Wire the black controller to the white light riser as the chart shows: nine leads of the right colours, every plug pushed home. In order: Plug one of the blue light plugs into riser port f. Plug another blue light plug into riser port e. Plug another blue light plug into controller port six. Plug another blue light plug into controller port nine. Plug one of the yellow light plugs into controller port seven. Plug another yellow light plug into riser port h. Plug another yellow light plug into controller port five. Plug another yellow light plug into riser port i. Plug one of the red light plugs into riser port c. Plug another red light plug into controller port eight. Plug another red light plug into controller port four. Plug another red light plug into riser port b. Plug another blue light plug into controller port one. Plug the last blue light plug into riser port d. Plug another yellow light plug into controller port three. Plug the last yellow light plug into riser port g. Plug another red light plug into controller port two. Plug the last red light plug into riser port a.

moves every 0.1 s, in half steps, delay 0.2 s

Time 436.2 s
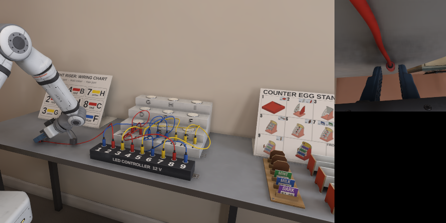C516 R358604471416553513485500401025e386501409

hold
R500504500500500500475
hold
hold
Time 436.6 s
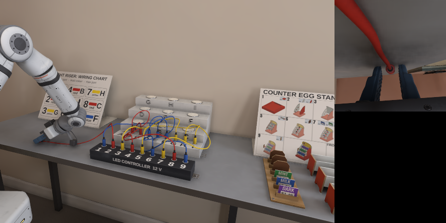C516 R358604471416552512485500401018e387501409

hold
hold
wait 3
R502492501500500496500
R505476502502498495500
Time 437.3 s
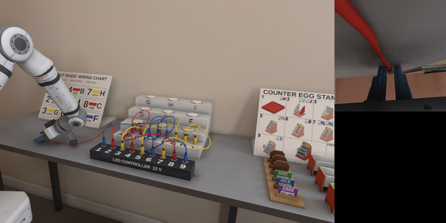C516 R358604471416552512485500401011e387501409

R515450500507492490500
R530432500510486483500
R549424502517480472500
R568424504523474464500
